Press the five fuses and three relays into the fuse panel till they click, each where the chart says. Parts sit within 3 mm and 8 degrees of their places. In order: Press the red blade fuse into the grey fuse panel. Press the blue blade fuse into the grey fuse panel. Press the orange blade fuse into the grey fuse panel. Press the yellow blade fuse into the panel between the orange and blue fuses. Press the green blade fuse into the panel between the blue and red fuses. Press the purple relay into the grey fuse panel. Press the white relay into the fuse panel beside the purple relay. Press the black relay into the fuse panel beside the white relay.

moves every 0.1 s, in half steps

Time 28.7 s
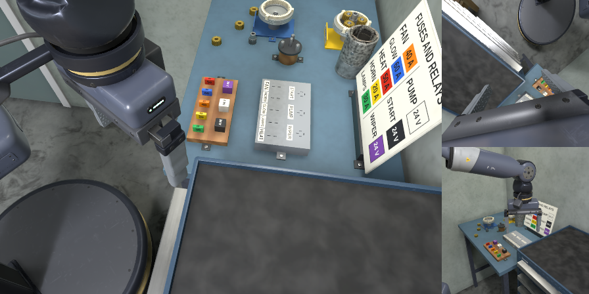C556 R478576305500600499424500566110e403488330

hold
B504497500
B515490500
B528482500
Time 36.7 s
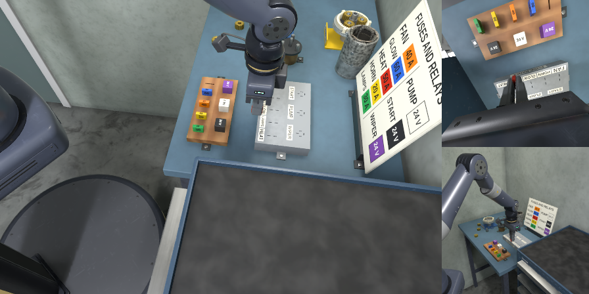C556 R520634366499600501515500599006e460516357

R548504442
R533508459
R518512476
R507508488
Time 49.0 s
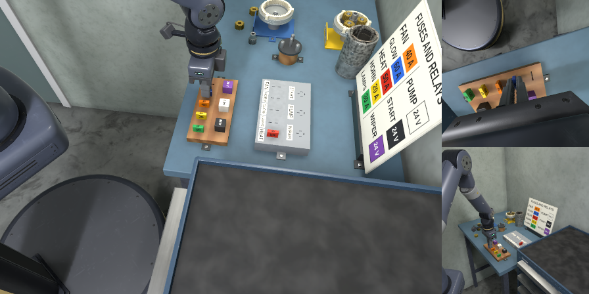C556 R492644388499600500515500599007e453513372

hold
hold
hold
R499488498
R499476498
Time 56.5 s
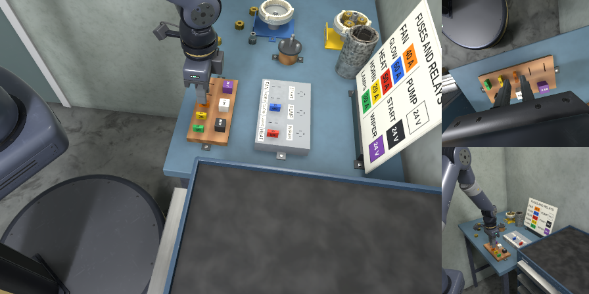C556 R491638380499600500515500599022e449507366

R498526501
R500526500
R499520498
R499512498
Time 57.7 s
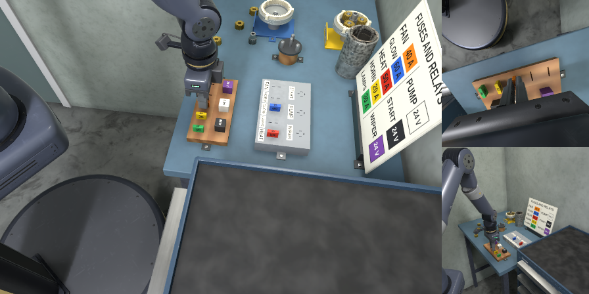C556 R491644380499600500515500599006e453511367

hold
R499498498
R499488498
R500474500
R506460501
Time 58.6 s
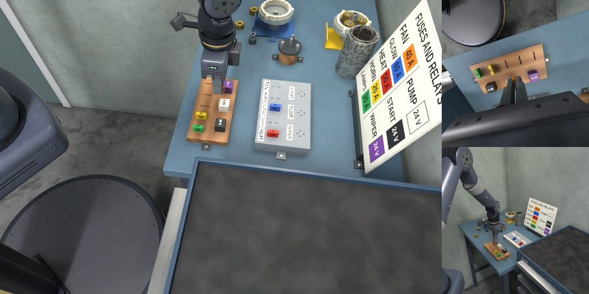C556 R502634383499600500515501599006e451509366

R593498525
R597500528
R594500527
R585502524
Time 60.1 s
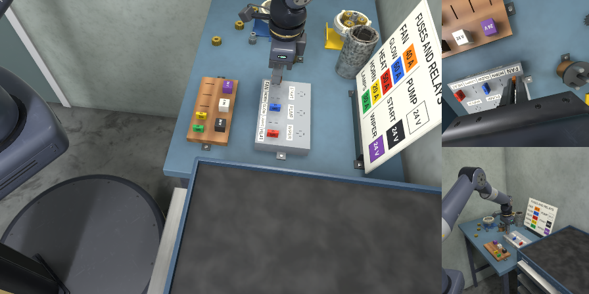C556 R533637391499600499515501599006e466530370

R502506496
R502508496
R501508497
R499512498
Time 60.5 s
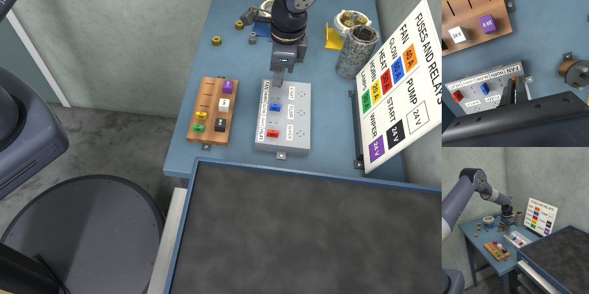C556 R533639391499600500515500599006e467532370

R499514498
R499516498
hold
hold
R499522498
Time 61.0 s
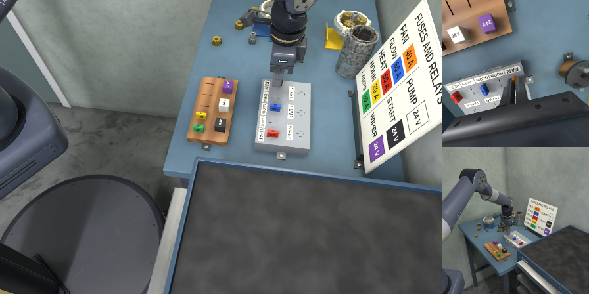C556 R533639391499600500515500599006e468532370

R500534500
R502540499
R503542501
R503540501
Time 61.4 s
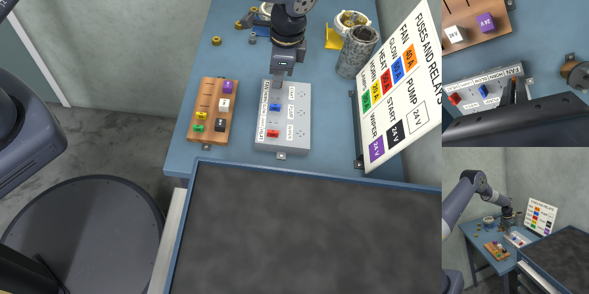C556 R533641391499600499515501599006e468534371

hold
hold
R500516500
R499500498
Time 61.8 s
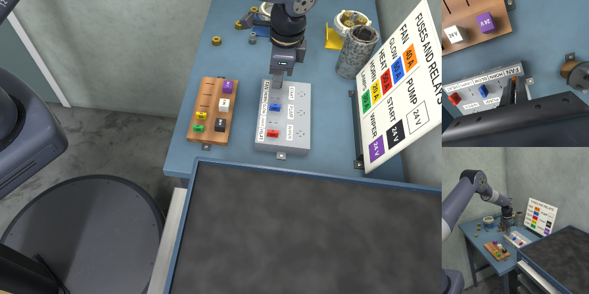C556 R533641391499600499515501599006e468534371

R496496498
hold
hold
R499496498500500500516
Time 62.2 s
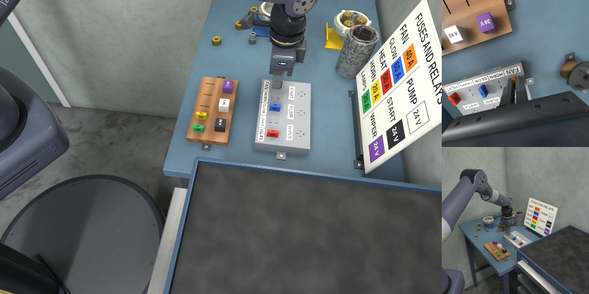C556 R533641391499600500515500599008e468533370

hold
hold
R497498499
R497496499
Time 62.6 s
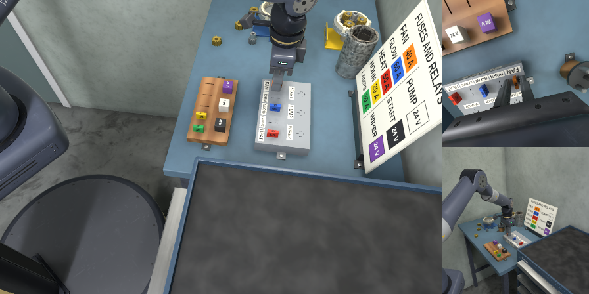C556 R533641391499600500515501599022e468533370

R493482497
R483472492
R459472481
R434482469
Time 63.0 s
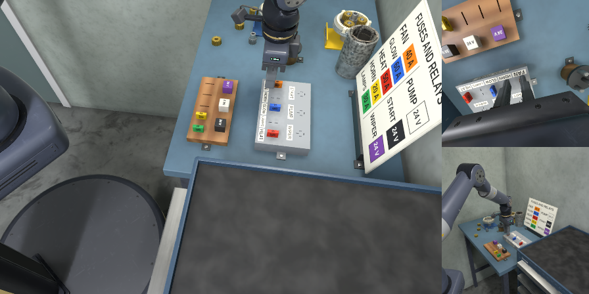C556 R529636389499600500515500599022e465526369

R416490459
R404496455
R399498451
R399500451
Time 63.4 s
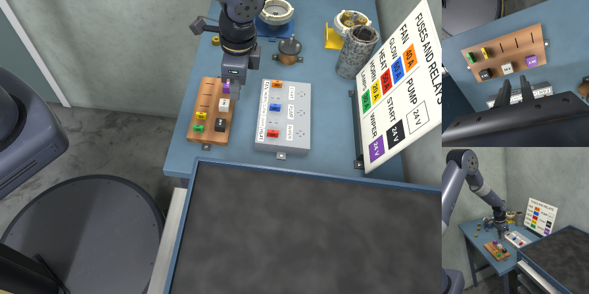C556 R506635378500600500515500599022e455513364

R408502457
R418502462
R441506472
R464510481
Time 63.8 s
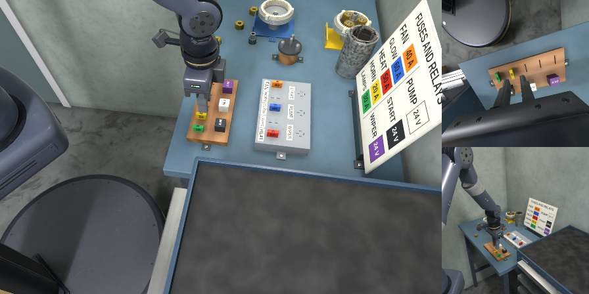C556 R491636371500600500515500599022e449505361

R482510490
R493506497
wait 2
R500500500
hold
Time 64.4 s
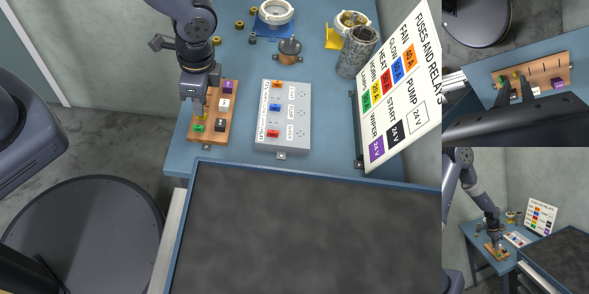C556 R490638371499600500515500599022e449506360

hold
hold
R499508498
R497518499
R498526501
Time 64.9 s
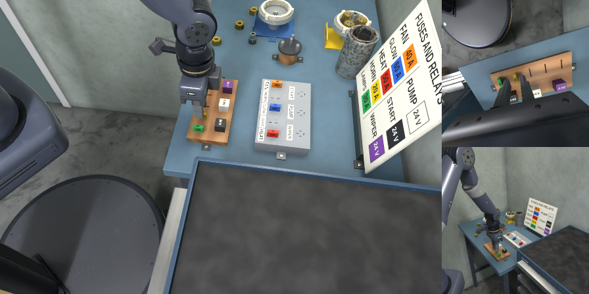C556 R489640371499600500515500599022e450507361

R498526501
R499522498
R499514498
hold
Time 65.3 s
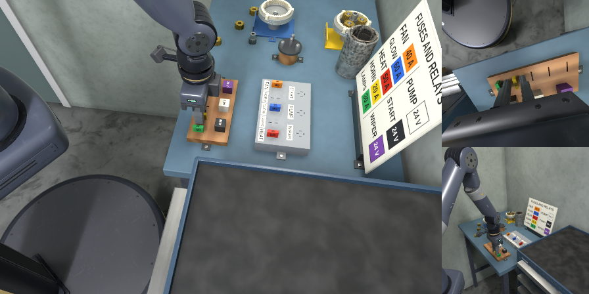C556 R489645371499600500515500599022e453510362

R500500500
R500498500499500498478
hold
hold
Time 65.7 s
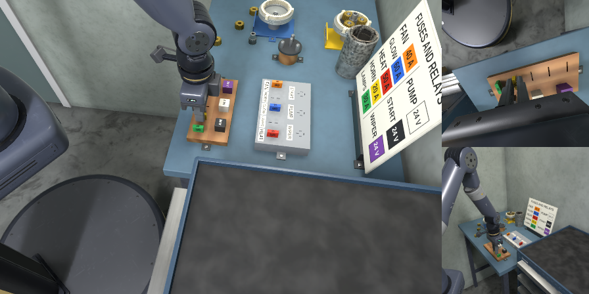C556 R489645371500600499515501599007e453510362

hold
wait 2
R500498500
R500486500
R500474500
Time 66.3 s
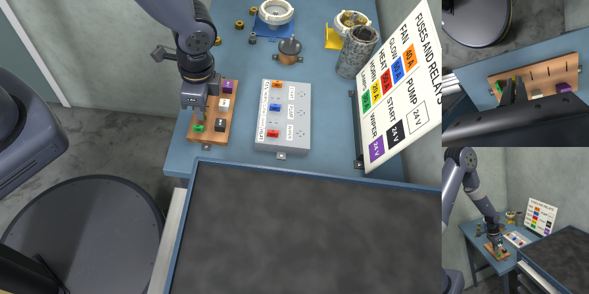C556 R490643371500600499515501599006e452509362

R506462501
R517456504
R538464511
R561480517
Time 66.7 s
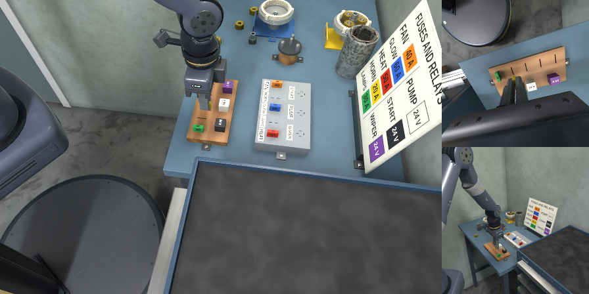C556 R492636372500600499515501599006e449506361

R581494521
R593498525
R598500527
R597500528
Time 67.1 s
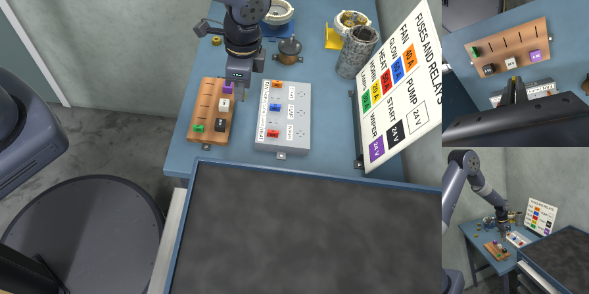C556 R514634377499600499515501599006e457514363

R585502524
R572504520502500499500
R552508514
R532512508
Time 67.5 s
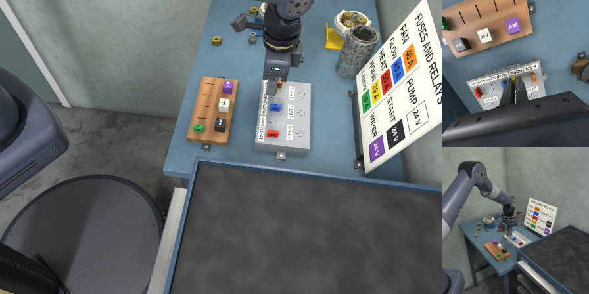C556 R529635381499600499515501599006e465525365

R514508503
R503502501
hold
hold
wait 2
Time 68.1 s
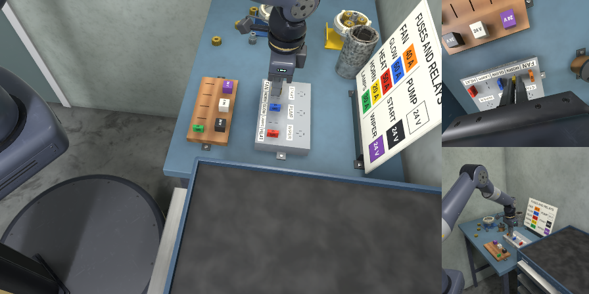C556 R532637382500600500515500599006e466527365

hold
R497502499
R499506498
R501508497
R502508496
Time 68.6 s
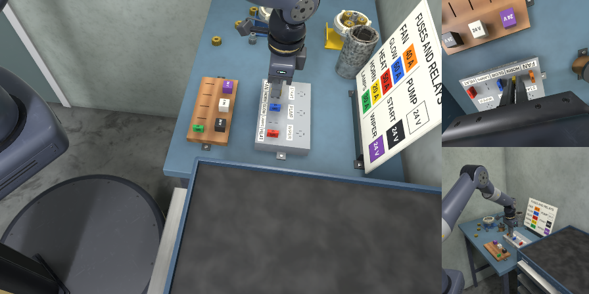C556 R532638382500600500515501599006e467528365

R502512499
R499514498
R499512498
R499512498
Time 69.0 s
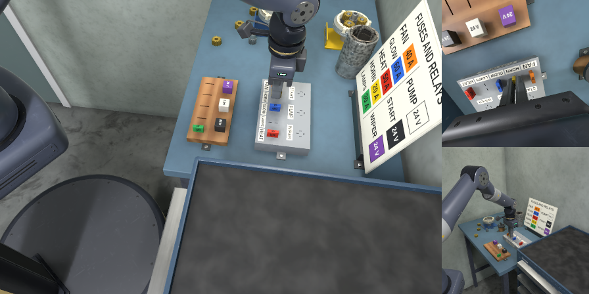C556 R532639382500600500515500599006e467529366

hold
hold
R499522498
R500532500
R502538499
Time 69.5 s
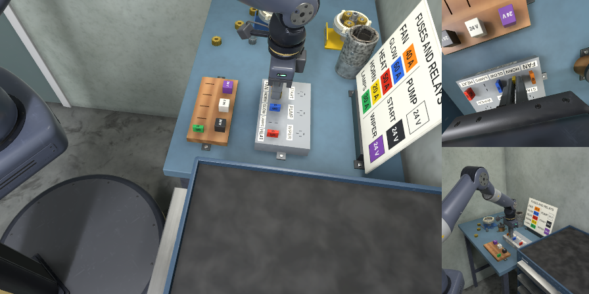C556 R532640382500600500515500599006e468530366

R503542501
R503542501
hold
hold
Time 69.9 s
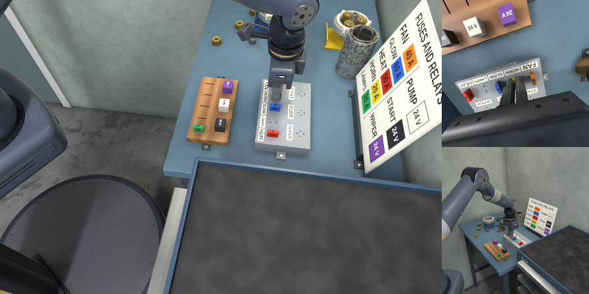C556 R532641382500600499515501599006e468531366

R499516498
R497500499
R496496498
hold
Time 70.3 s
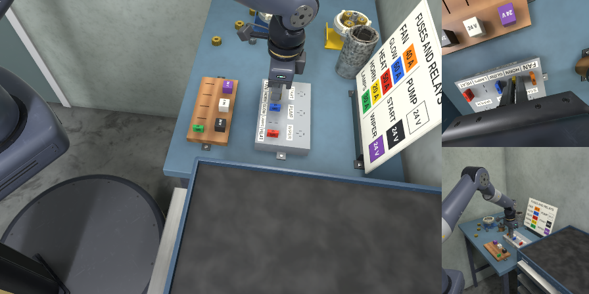C556 R532641382500600500515500599006e467530366

hold
R499496498500500500516
hold
hold
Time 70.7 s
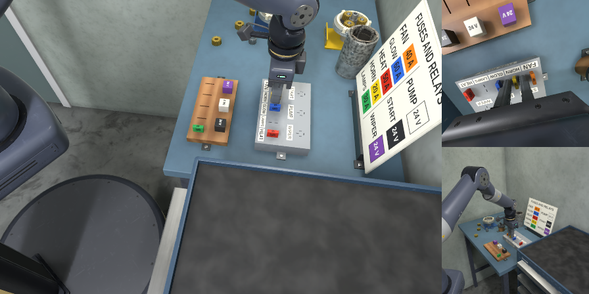C556 R532641382500600500515500599022e467530366

R497498499
R494490499
R490476495
R472472487
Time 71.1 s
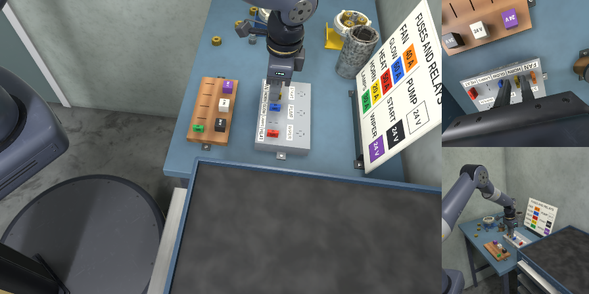C556 R530638381500600500515500599022e466527365

R448476474
R424486464
R410494456
R401498455
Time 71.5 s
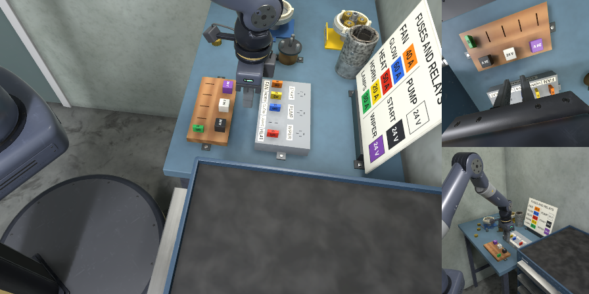C556 R513635373500600500515500599022e459515361

R400498453
R403500453
R412502460
R429504468498500501500
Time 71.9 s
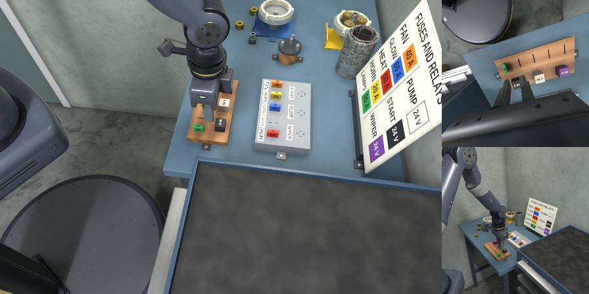C556 R493636364500600500515500599022e450506357

R451508477
R472510487
R490508495
hold
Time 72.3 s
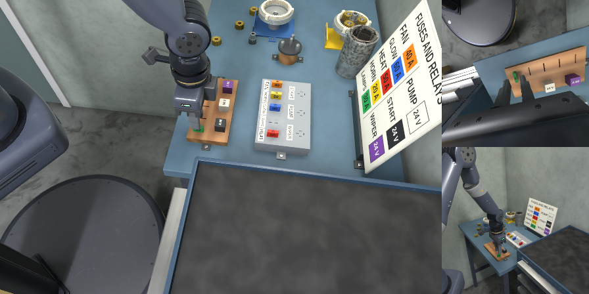C556 R488638362500600499515501599022e448504355

hold
R500500500
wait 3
R499508498
R497518499
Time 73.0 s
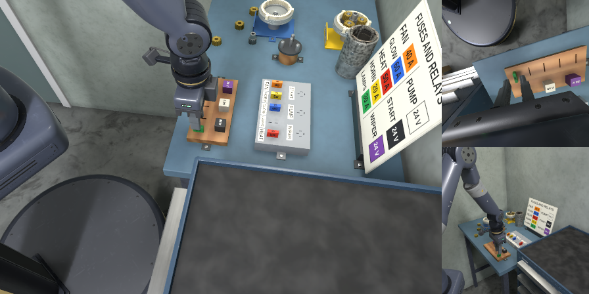C556 R488638362500600499515501599022e449505355

R498526501
R498528501
R500520500
R499512498
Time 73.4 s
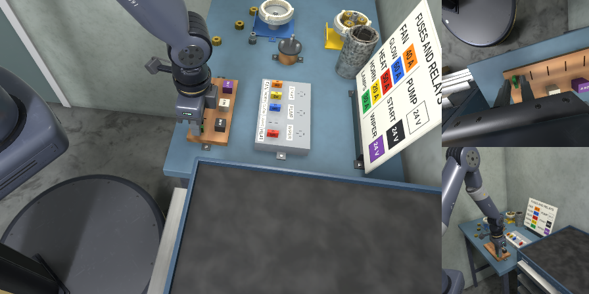C556 R488644362500600499515501599022e453508356

hold
hold
R500500500500500500478
hold
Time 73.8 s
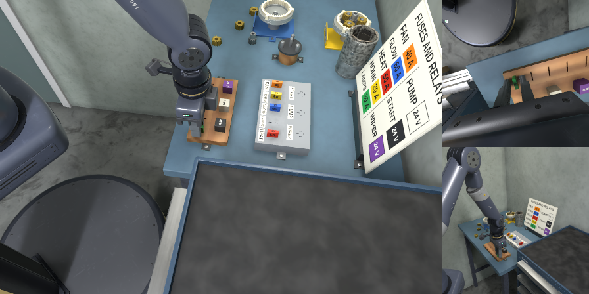C556 R488644362500600499515501599022e453509356

hold
hold
hold
hold
R497498499
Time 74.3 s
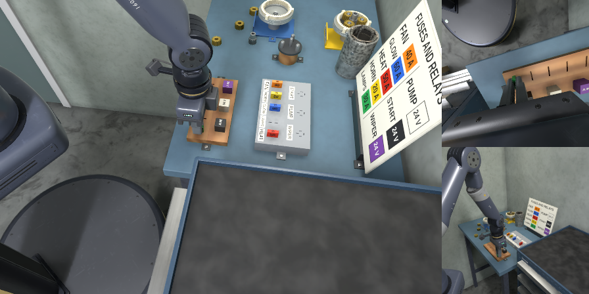C556 R488645362500600499515501599006e454509356

R497488499
R500474500
R506462501
R514456500
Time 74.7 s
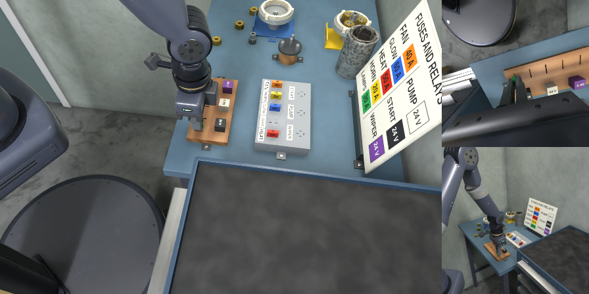C556 R489640362500600499515501599006e450506356

R536464500
R557478503
R578492506
R593498507
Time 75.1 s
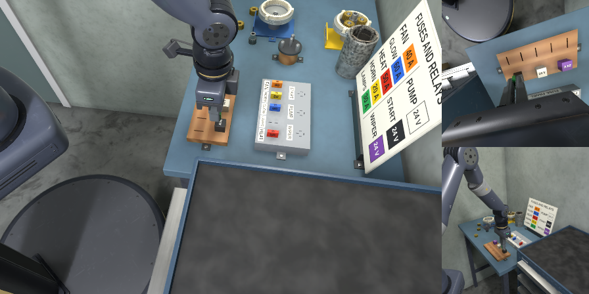C556 R500634363499600499515501599006e452507355

R597500506
R594500505
R585502506
R570504505
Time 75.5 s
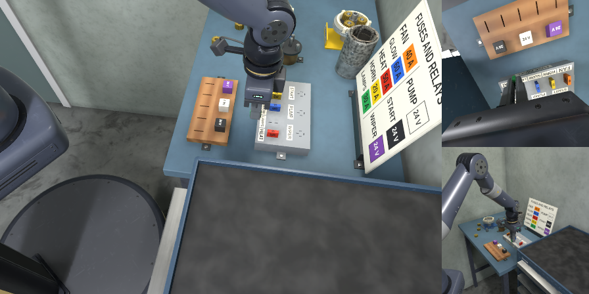C556 R521635364499600499515501599006e461517356

R550508503
R530512502
R513508501
hold
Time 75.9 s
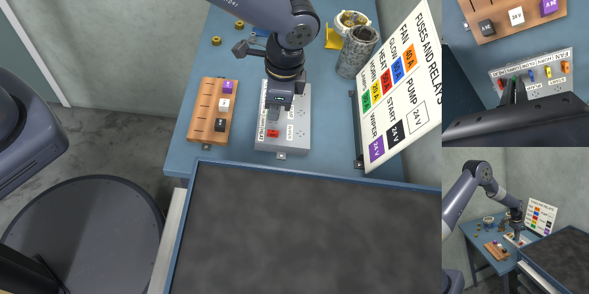C556 R529637364499600499515501599006e465523356

hold
hold
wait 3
R499504498
R499508498
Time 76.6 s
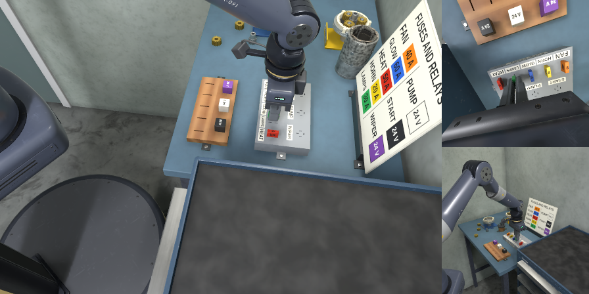C556 R529637364499600499515501599006e465523356

R502508499
R502508499
R501512497
R499514498
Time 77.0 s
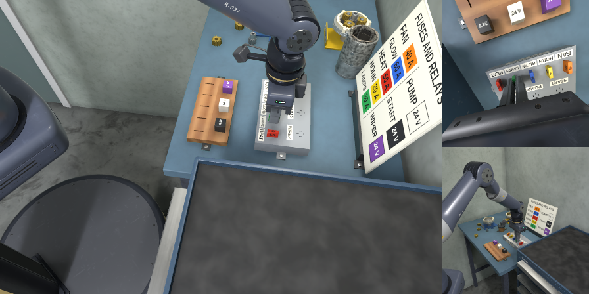C556 R529639364500600499515501599006e466525356

R499512498
hold
hold
R500522500
R500532500
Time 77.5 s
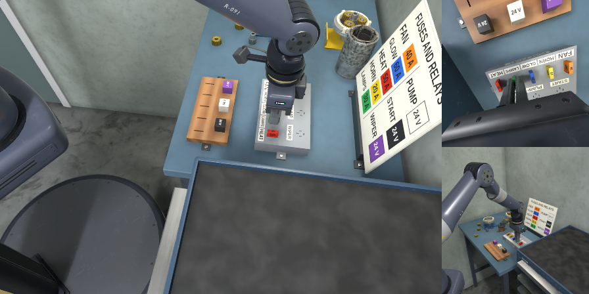C556 R529640364499600499515501599006e467525356

R502536499
R503542501
hold
hold
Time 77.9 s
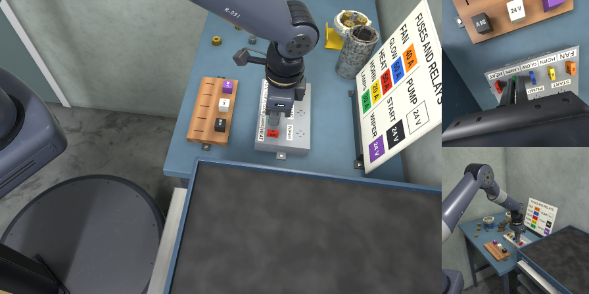C556 R529641364500600499515501599006e468526356

R500516500
R497500499
R497496499
hold
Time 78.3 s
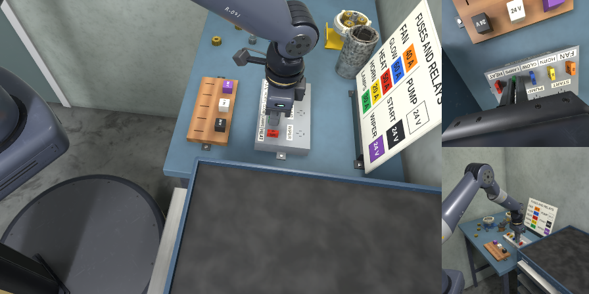C556 R529641364500600499515501599006e467526356

hold
R497496499500500500516
hold
hold
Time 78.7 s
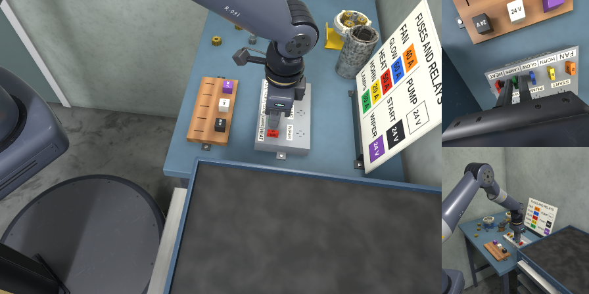C556 R529641364500600499515501599016e467525356

hold
R498492501
R495480503
R485472514500500500517
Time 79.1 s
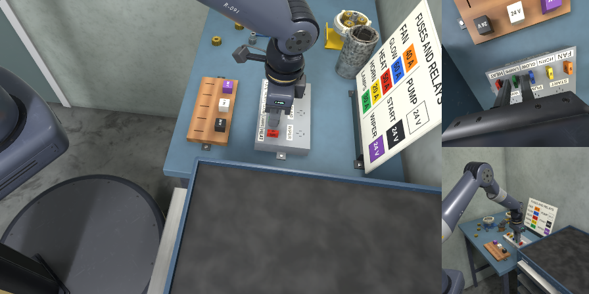C556 R529639364500600499515501599022e466524356

R471476529
R458482546
R446492559
R440496565
